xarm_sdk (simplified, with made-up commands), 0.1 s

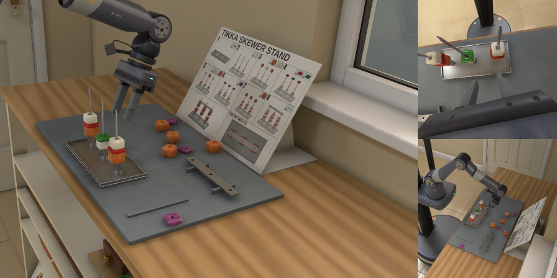R 533 10 110, -41 -6 -91, -16 99 1, 43. Base. Camera 56 -1072 585, 51 75 -42, 84 -54 6
arm.set_servo_cartesian([532.8, 10.2, 110.5, 179.3, -24.4, -170.3])
arm.set_gripper_position(331)
base.move(0.0, 0.0, 0.0)

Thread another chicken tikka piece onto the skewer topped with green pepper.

arm.set_servo_cartesian([558.2, -17.0, 102.6, 179.5, -24.3, -161.6])
